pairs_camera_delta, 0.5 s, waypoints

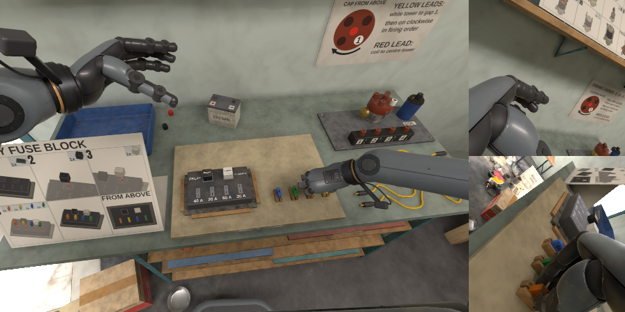R 234 101 696, -5 28 96, -99 10 -7, 6, tips 17 34 124, 24 57 126, 6 57 125, -13 40 67. L -108 -135 376, 89 9 44, 16 84 -51, 96, tips 17 13 122, 29 -106 123, 6 -107 125, -18 -107 121. Base. Head -2 53. Camera 672, 0 -60 -80

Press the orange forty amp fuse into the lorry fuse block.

R: position x=+0 y=-10 z=-13 rotation rx=+0.7 ry=-0.1 rz=-0.3 grip=-6 thumb thumb_x=+5 thumb_y=+35 thumb_z=-18 index index_x=-1 index_y=-18 index_z=-9 middle middle_x=+0 middle_y=-15 middle_z=-9 ring ring_x=+0 ring_y=+0 ring_z=-5 | L: position x=+0 y=+0 z=+0 | base forward=+0 left=+0 turn_left=+0.0 | head pan=-0.4 tilt=-0.1
